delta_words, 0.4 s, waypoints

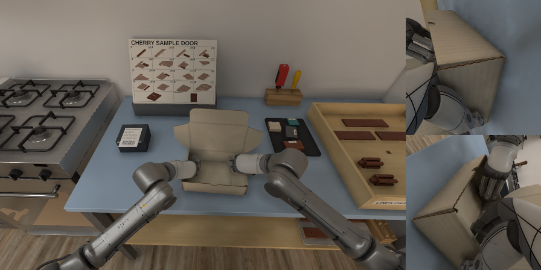R 150 623 446, 6 84 54, -99 -3 15, 35, tips 14 25 134, 25 76 135, 7 76 136, -12 76 132. L -62 640 483, -4 56 83, -100 -9 2, 4, tips 17 -42 135, 25 -61 135, 6 -62 132, -11 -61 130. Base. Camera 670, 0 70 71, 100 0 0

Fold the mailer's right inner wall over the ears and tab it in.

R right 7 down 13 away 3 tipnear 4 cw 7 tipright 12 close 1t500500500i500499500m501500500r500500500 L down 6 tipaway 0 close 4t502463482i497520491m500502499r500503499 B500500500
